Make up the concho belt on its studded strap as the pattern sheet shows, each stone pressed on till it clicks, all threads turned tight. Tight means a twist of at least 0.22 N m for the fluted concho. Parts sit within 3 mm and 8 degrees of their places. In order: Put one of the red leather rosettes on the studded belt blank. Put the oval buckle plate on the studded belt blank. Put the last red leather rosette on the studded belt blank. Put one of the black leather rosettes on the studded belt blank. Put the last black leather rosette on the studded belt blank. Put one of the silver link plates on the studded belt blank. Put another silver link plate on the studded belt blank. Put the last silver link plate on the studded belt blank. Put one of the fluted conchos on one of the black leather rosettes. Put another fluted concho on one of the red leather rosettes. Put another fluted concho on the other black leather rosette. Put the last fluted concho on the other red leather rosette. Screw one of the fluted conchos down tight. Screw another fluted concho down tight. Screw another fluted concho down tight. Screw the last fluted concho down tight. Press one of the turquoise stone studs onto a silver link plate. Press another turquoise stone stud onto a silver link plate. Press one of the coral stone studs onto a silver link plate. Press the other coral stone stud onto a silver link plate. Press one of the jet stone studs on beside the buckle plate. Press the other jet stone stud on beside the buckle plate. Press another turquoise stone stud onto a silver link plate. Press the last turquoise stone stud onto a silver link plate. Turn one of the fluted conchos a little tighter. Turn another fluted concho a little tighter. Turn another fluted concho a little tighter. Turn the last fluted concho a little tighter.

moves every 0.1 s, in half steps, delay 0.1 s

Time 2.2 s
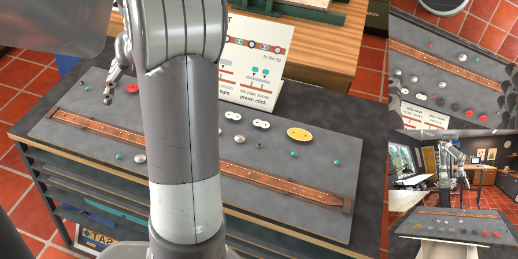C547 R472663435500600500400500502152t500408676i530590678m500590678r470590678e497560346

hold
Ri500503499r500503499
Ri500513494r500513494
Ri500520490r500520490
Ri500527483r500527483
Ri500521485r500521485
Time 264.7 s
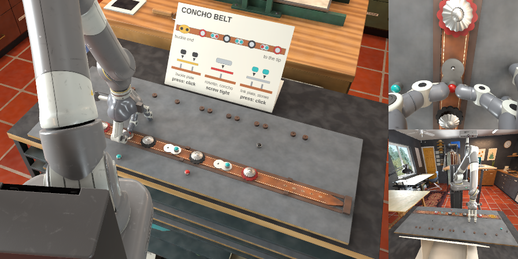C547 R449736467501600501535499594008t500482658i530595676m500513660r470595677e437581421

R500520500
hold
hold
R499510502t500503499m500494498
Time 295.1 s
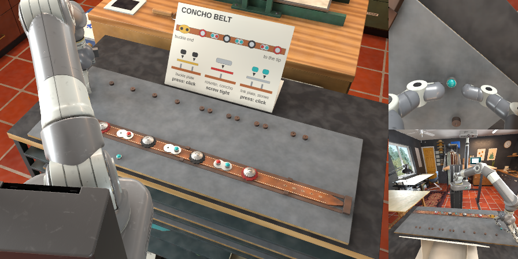C547 R404736526500600500476500597023t500475658i530622660m500522660r470625657e422617442

R503514499
R501508498
hold
hold
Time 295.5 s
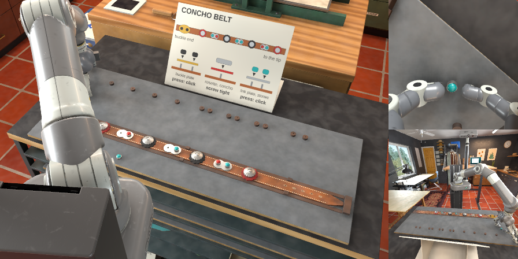C547 R404739526500600500476500597023t500475658i530622660m500522660r470625657e422619443

hold
Rt500505500i500503497m500495500
hold
hold
Rt500503500m500495500
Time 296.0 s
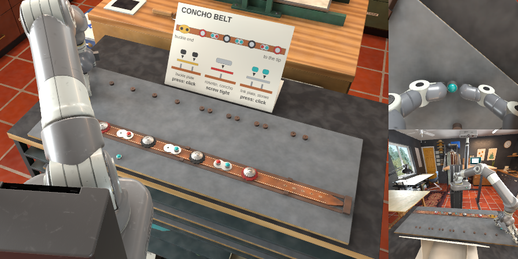C547 R404739526500600500476500597016t500479658i530621660m500518660r470625657e421619443

Rt500503500m500495500
Rt500503500m500495500
Rt500504500m500495500
Rt500500499m500499499
Rt500502498i500502498m500496497r500497503
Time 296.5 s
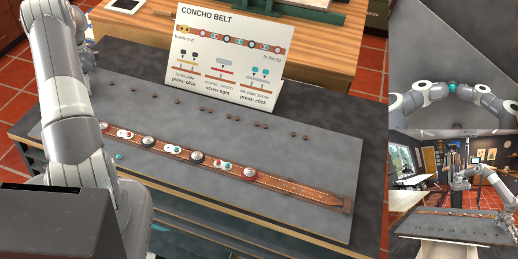C547 R404739526500600500476500597008t500482658i530621660m500514660r470625657e421619443

Ri500499500r500494505
R500498500t500503498i500498501m500495498r500494505
R500494500i500499501m500494498r500494505
R500488500t500504498i500499500m500493497r500492506
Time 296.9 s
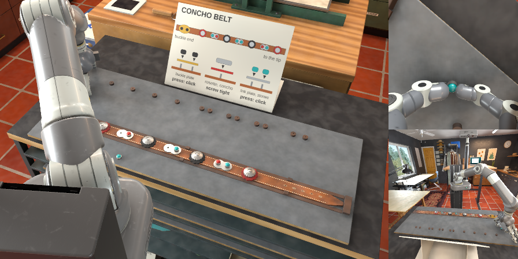C547 R404739526500600500476500597008t500482658i530616664m500513660r470619661e421619443

R500484500t500505498i500499500r500492506
R500478500i500497502m500492496r500493505
R500472500t500506497i500492505m500491495r500494504
R506468494500504500500i500492505m500490495r500494504
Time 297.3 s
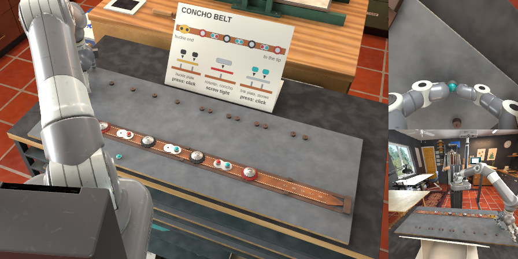C547 R404735526500600500476500597008t500482658i530613666m500513660r470611668e422617442

R515468481500508500500t500507497i500492505r500494503
R527466463500514500500i500492505r500495503
R540468443500520500500i500492504r500495503
R555476424498524499500r500494503
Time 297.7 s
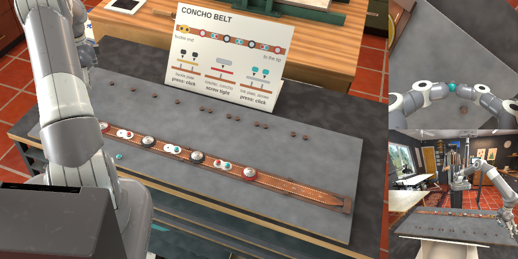C547 R407728522500600501482499598008t500482658i530604672m500513660r470604672e423608438

R566488407498526499500i500496502r500496502
R573496397498528499500i500496502
R575500394498530499500r500498501
R576500392497528501500e520444451
